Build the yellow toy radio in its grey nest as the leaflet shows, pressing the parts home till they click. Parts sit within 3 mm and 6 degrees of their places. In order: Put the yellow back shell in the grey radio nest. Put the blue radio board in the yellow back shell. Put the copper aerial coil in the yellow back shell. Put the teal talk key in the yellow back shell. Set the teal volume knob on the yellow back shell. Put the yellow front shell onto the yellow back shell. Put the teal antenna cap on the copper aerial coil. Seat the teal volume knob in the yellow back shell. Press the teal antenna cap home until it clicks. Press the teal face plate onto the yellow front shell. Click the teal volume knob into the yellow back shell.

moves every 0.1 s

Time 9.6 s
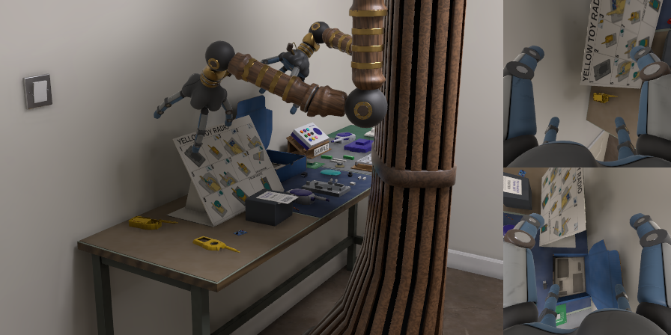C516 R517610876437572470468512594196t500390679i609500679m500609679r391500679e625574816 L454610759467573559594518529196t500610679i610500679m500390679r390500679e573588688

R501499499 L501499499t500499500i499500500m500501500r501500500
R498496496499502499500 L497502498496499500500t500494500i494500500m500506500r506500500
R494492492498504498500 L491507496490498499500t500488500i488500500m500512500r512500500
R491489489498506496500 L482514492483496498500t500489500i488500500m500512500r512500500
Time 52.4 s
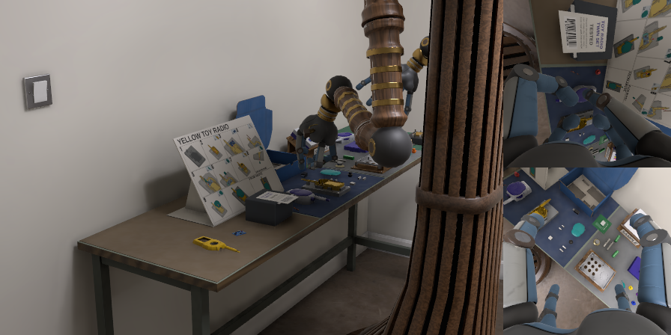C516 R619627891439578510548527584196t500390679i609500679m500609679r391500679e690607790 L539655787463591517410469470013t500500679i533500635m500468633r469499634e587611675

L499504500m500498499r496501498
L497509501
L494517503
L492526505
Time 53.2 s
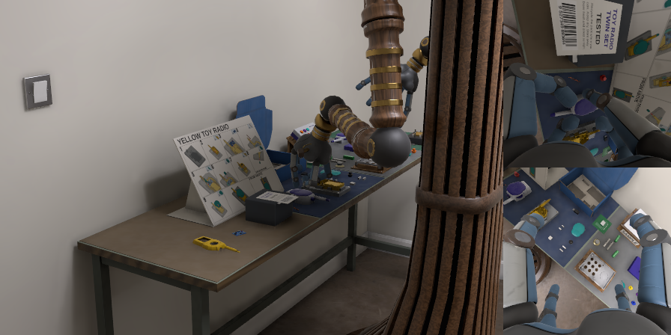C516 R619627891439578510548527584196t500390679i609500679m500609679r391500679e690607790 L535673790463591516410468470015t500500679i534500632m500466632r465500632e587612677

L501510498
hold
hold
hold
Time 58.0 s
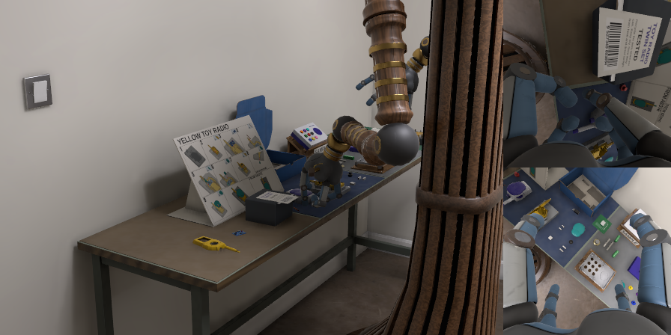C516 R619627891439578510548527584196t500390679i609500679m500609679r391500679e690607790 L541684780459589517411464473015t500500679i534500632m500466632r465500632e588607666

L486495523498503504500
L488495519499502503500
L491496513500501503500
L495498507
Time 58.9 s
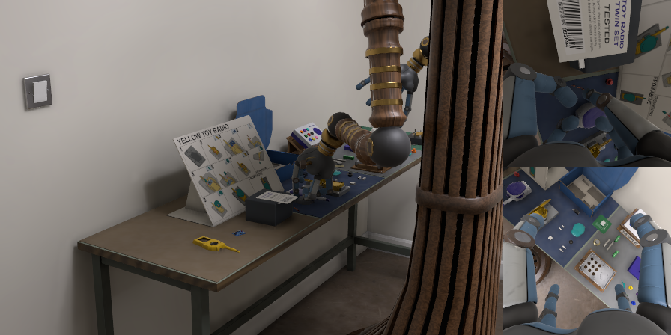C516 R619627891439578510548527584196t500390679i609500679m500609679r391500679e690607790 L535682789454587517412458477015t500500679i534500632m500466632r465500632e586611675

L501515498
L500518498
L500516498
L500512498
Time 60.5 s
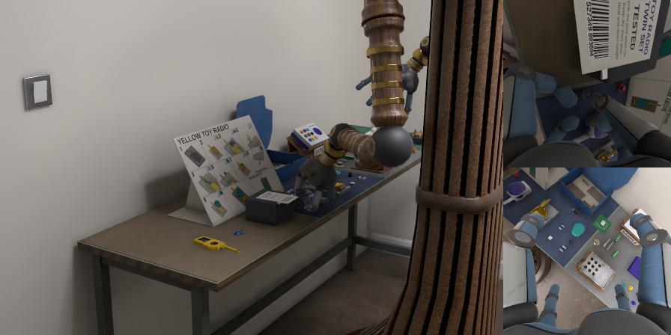C516 R619627891439578510548527584196t500390679i609500679m500609679r391500679e690607790 L537689785454587517412458477014t500500679i534500632m500466632r465500632e587610672

L486497509
L487502508
L491506505
L497506502
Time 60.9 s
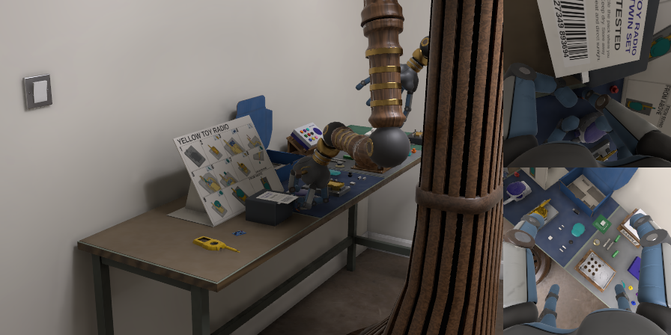C516 R619627891439578510548527584196t500390679i609500679m500609679r391500679e690607790 L531690789454587517412458477014t500500679i534500632m500466632r465500632e586612677

L502504501
L506503500
L508501499
L510501499
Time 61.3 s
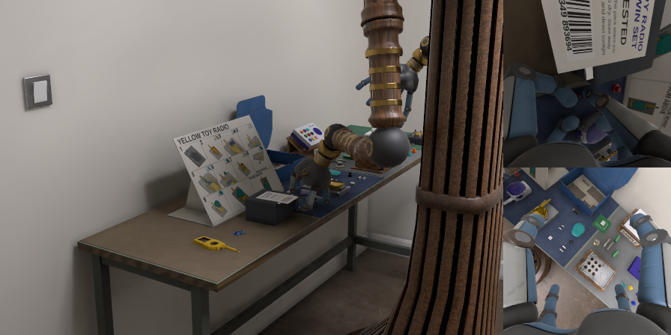C516 R619627891439578510548527584196t500390679i609500679m500609679r391500679e690607790 L533691789454587517412458477015t500501679i534500632m500466632r465500632e586612677

L509501500t500499499
L509500500
L508500500
Lt500498499
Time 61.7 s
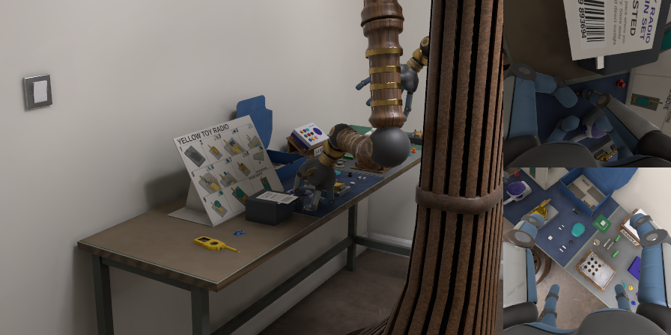C516 R619627891439578510548527584196t500390679i609500679m500609679r391500679e690607790 L537691789454587517412458477015t500500679i534500632m500466632r465500632e586611677

hold
hold
L504500498
L507500497
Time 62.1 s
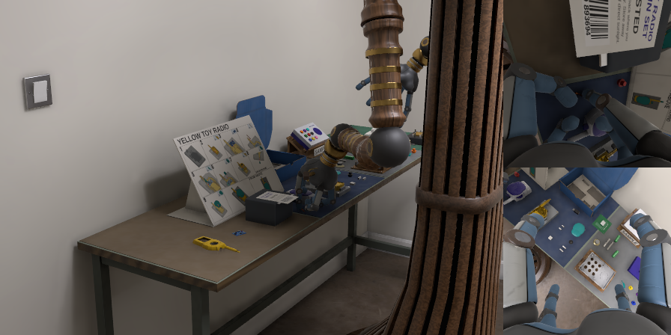C516 R619627891439578510548527584196t500390679i609500679m500609679r391500679e690607790 L538691789454587517412458477015t500500679i534500632m500466632r465500632e586611676

L508500496
L509500495
L509500495
L509500495
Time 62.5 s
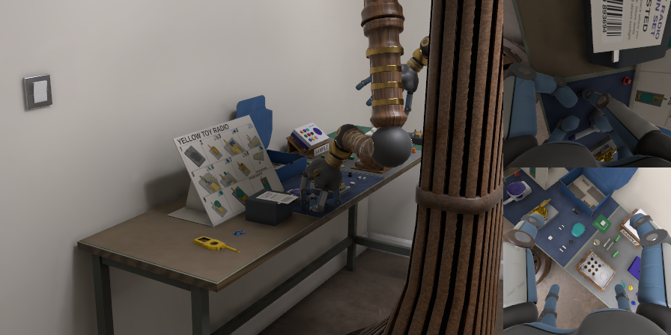C516 R619627891439578510548527584196t500390679i609500679m500609679r391500679e690607790 L542691787454587517412458477014t500500679i534500632m500466632r465500632e587611674

L510500495
L510500496
L508498496
L506495496
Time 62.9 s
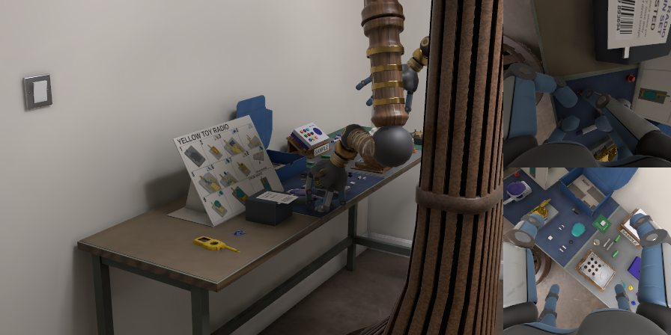C516 R619627891439578510548527584196t500390679i609500679m500609679r391500679e690607790 L546690786454587517412458477014t500499678i534500632m500466632r465500632e587610672

L503489498t500501500
L499484500
L498483500
L498485500
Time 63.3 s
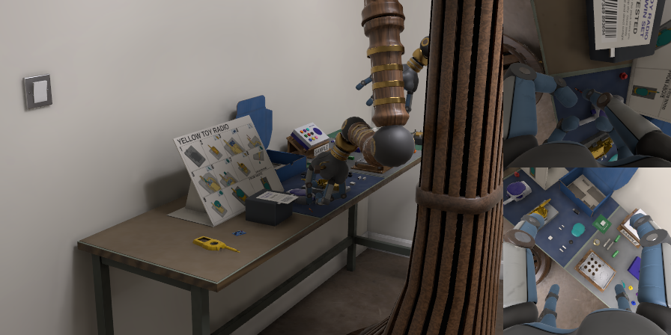C516 R619627891439578510548527584196t500390679i609500679m500609679r391500679e690607790 L546684786454587517412458477015t500500678i534500632m500466632r465500632e587609671

L499491500
hold
L500500499
hold
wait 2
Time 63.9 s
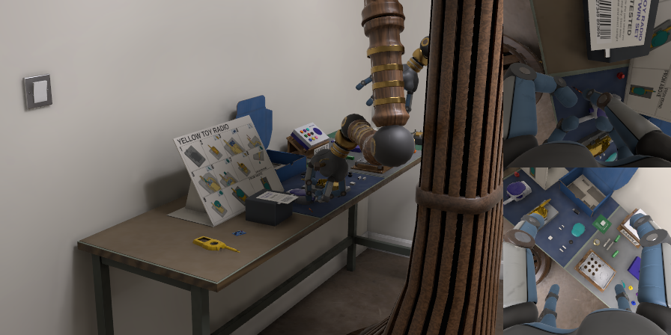C516 R619627891439578510548527584196t500390679i609500679m500609679r391500679e690607790 L546682786454587517412458477015t500500678i534500632m500466632r465500632e587609671

L500493500
L499485499
L497482499500500498500
L492481498501500496500
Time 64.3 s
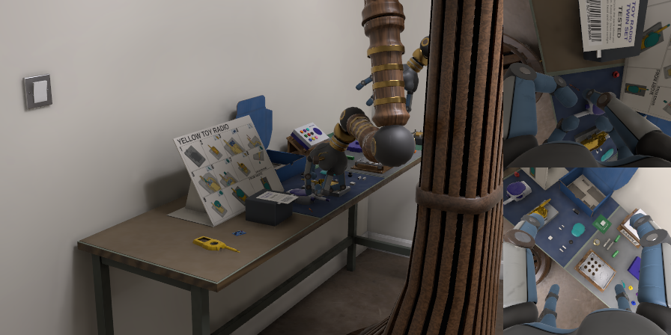C516 R619627891439578510548527584196t500390679i609500679m500609679r391500679e690607790 L545676786456588517411460477015t500500678i534500632m500466632r465500632e588609670

L480478495503500492500
L468475491504501489500
L458476485504501488500
L452479478504500490500e499499496
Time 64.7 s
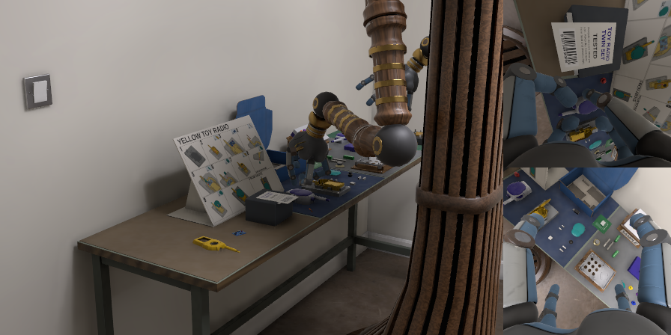C516 R619627891439578510548527584196t500390679i609500679m500609679r391500679e690607790 L530666781471593522406476476015t500500678i534500632m500466632r465500632e588608669

L452485471503499494500
L455492465500498498500
L459499460498497501500
L462504457496497503500
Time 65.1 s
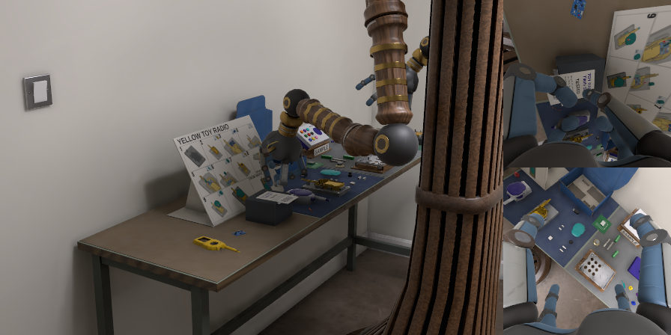C516 R619627891439578510548527584196t500390679i609500679m500609679r391500679e690607790 L511664765473594521406479474015t500500678i534500632m500466632r465500632e589607666

L464508456495497504500
L467511456495496504500
L469515456494495506500
L472519458492493509500
